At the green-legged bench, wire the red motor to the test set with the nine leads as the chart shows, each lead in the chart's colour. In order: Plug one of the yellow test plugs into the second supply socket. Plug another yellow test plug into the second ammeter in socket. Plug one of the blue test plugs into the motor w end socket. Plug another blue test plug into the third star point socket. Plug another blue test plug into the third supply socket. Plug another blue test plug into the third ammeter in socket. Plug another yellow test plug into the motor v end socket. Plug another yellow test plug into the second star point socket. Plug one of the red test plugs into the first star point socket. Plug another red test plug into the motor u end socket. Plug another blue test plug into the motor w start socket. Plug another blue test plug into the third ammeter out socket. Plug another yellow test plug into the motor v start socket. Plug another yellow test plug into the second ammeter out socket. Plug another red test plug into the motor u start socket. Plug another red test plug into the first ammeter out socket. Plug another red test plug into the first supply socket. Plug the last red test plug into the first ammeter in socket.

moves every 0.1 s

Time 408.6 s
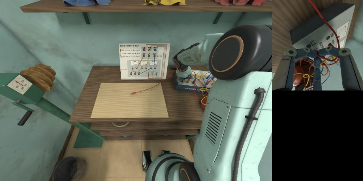C553 R596623374550584522576446537009t500490630i512504633m488505633e557522289

R500505502
R500505501i493500496
R500504500m508498495
hold
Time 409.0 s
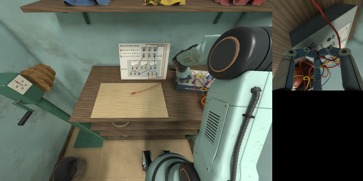C553 R596625374550584522576446537009t500490630i513505633m488506633e558522290

hold
hold
R499500499t500502499i491498494m510496493
R498500497i490498494
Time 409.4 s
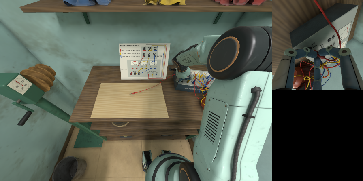C553 R595625374550584522576446537008t500490630i513505633m488505633e557522290

R497500496
R497499495i490498494
R497499495m511496493
R497500496
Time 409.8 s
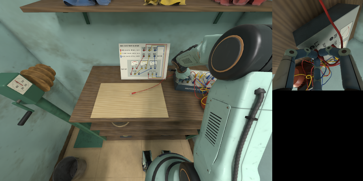C553 R594625372550584522575446537007t500491629i512504633m489505632e557521288

R496500496
R497501496t500503500i489496493m511495493
R499504498t500502500i490497494m510496494
R499506499i489496493m511496493
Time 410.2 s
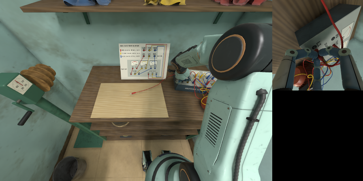C553 R593626371550584522575446537006t500492629i512505633m488504633e556521288

R500507500t500503499i488495492m512495492
R500508500i486494491m514494491
R500506500t500504498i485494490m515494490
R500504500t500504498
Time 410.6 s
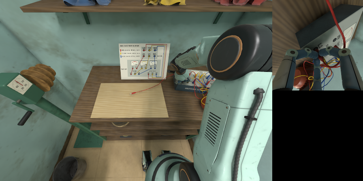C553 R593627371550584522575446537006t500493629i512505633m488504633e556521288

Rt500504498
Ri485493489m515493489
hold
R500500500
hold
hold
hold
R500500500
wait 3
Ri485493489
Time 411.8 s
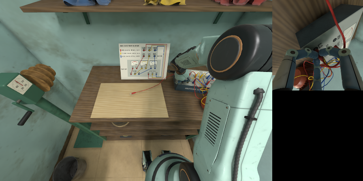C553 R593627371550584522575446537006t500493629i512505633m488504634e556521288

R500501500t500500499i490496492m510497492
R500503500t500493502i498501497m502502497
Rt500489503i504504499m496505499
Rt500490503i504505500m495505500
